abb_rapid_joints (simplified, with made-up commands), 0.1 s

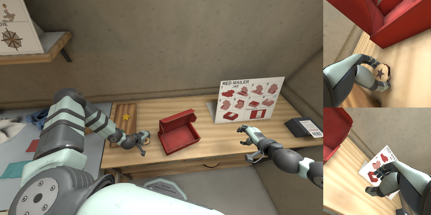R joints 132 93 35 134 29 29 -81, 440 -293 990, 25 6 -97, 94 22 26, 40, tips 13 13 105, 18 66 106, 3 66 105, -10 66 102. L joints 91 41 21 121 -15 49 -69, 376 189 792, 0 -1 -100, -96 26 0, 52, tips 13 -6 105, 20 -70 105, 5 -70 105, -8 -34 50. Torso joints 800. Base. Head 14 53. Camera 125 18 1525, 58 15 -80, 25 -97 0
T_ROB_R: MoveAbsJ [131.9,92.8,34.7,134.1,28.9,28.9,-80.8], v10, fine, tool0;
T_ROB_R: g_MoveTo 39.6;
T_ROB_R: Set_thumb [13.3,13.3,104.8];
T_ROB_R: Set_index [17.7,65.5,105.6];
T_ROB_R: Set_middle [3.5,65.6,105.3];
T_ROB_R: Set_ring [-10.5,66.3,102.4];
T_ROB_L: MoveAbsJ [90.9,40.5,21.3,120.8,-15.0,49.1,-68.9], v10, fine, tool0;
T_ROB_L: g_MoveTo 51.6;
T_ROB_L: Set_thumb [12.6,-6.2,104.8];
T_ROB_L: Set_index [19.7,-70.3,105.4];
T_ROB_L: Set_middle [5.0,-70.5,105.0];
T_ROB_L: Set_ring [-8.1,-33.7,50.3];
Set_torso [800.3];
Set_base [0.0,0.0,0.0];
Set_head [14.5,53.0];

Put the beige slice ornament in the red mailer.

T_ROB_R: g_MoveTo 40.0;
T_ROB_R: Set_thumb [13.9,13.7,104.8];
T_ROB_R: Set_index [17.7,65.3,105.6];
T_ROB_R: Set_middle [3.5,65.5,105.5];
T_ROB_R: Set_ring [-10.4,66.5,102.4];
T_ROB_L: MoveAbsJ [90.8,40.5,21.3,120.8,-15.1,49.0,-69.0], v10, fine, tool0;
T_ROB_L: g_MoveTo 36.8;
T_ROB_L: Set_thumb [12.9,-17.4,104.6];
T_ROB_L: Set_index [19.5,-65.5,104.8];
T_ROB_L: Set_middle [5.0,-63.9,104.1];
T_ROB_L: Set_ring [-8.2,-33.8,48.6];
Set_base [0.1,0.1,0.0];
Set_head [14.5,53.1];
